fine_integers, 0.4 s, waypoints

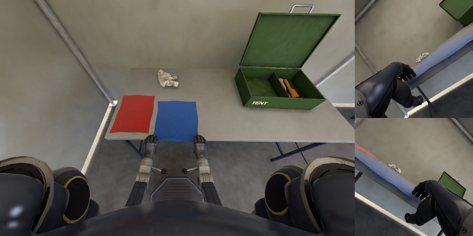R 385 -117 -12, 71 2 -71, 71 3 71, 57, tips 15 11 124, 21 83 125, 4 83 125, -13 82 122, -27 83 110. L 386 142 -13, 70 -5 -71, -71 5 -70, 58, tips 15 -10 124, 21 -83 125, 3 -84 125, -13 -84 121, -28 -86 109. Base. Head 0 57. Camera 100 0 723, 54 0 -84, 0 -100 0
38509,-11716,-1238,17325,17969,7410,5682,1499,1135,12446,2122,8322,12482,388,8312,12484,-1260,8191,12183,-2739,8287,10960,38562,14227,-1258,-17112,18371,-7520,5804,1498,-1018,12438,2121,-8288,12527,329,-8355,12516,-1278,-8380,12141,-2806,-8617,10913,0,0,0,0,9959

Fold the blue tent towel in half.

40008,-11580,112,16916,17466,7923,5630,1496,1277,12446,2121,8193,12495,389,8262,12484,-1262,8359,12178,-2756,8468,10971,40135,14003,-48,-16723,17924,-8052,5559,1498,-1118,12438,2122,-8175,12535,380,-8230,12515,-1276,-8243,12141,-2706,-8517,10913,1,6,-1,30,9943
